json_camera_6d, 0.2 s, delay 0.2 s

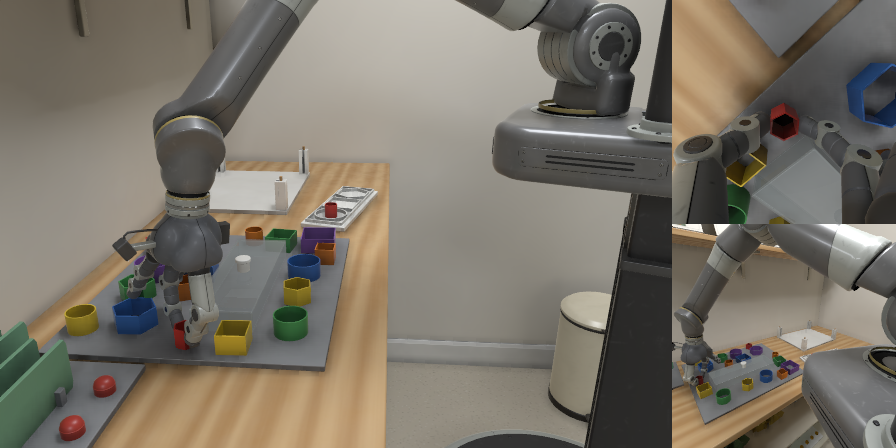R -224 148 835, -10 94 32, -64 -31 70, 26, tips 0 -26 176, 30 120 161, 0 24 178, -30 120 161. Camera 472, -1 -94 -35
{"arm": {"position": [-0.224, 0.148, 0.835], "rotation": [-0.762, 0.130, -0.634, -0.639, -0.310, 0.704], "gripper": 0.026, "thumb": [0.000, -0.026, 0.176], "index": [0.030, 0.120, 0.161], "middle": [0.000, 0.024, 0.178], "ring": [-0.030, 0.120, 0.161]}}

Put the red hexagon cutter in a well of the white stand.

{"arm": {"position": [-0.222, 0.096, 0.823], "rotation": [-0.751, 0.133, -0.647, -0.652, -0.307, 0.694], "gripper": 0.011, "thumb": [0.000, -0.022, 0.175], "index": [0.030, 0.114, 0.166], "middle": [0.000, 0.017, 0.176], "ring": [-0.030, 0.114, 0.166]}}
